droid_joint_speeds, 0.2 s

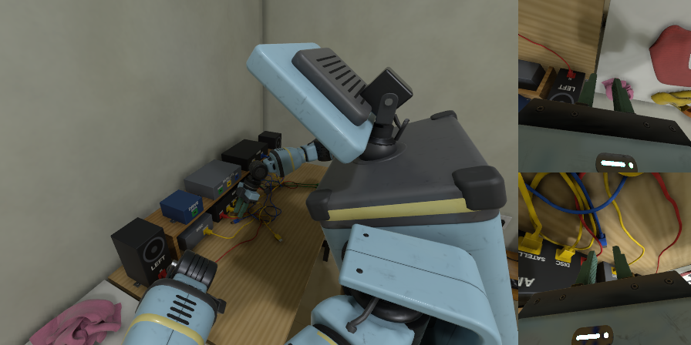R joints 94 46 -86 90 84 -49 -18, 581 -193 52, 26 43 -87, -85 52 0, 29. L joints 111 67 -100 132 50 -70 73, 470 284 140, 50 0 -87, 0 100 0, 28. Torso joints 419. Base. Camera 111 492 706, 41 -77 -48, -89 -46 -1

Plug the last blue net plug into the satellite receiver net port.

[0.00, -0.06, -0.05, 0.11, -0.32, 0.05, 0.56, 1.00, 0.00, 0.00, 0.00, 0.00, 0.00, 0.00, 0.00, 0.75, 0.000, 0.000, 0.000, 0.00]
